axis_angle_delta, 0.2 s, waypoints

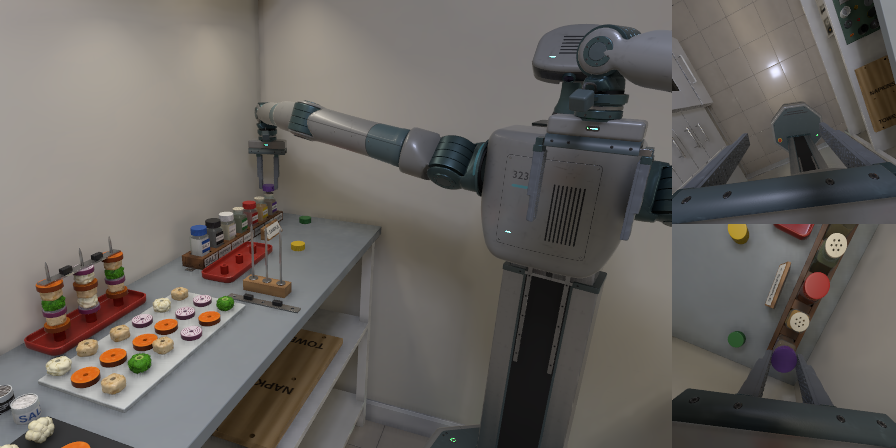R -20 -970 137, 0 0 -100, 53 -85 0, 43. L 349 94 329, 0 0 -100, 0 -100 0, 128. Base. Camera 1161 207 563, -76 -56 -32, -60 80 2

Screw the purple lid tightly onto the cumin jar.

right position: 0.0 0.0 -1.5; gripper: 3.7
base: 0.0 0.0 0.0
